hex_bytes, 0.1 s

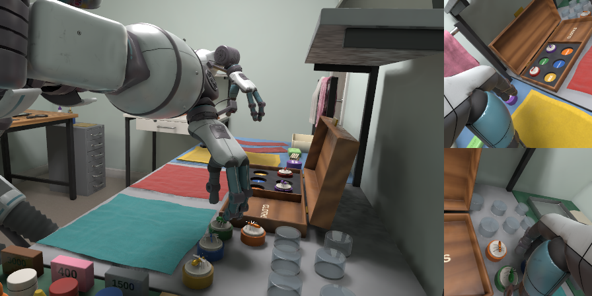R 18 244 588, 0 100 0, 50 0 -87, 61, tips 21 17 153, 30 99 155, 5 99 154. L 87 129 1217, 0 100 0, -74 0 68, 119, tips 22 14 152, 30 -130 154, 6 -130 154. Camera 1096, 1 22 98, 100 -6 0

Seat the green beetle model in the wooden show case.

8017FF8348008008007BF800800800800800800800800800800801800800800800000800800800800800800800800800
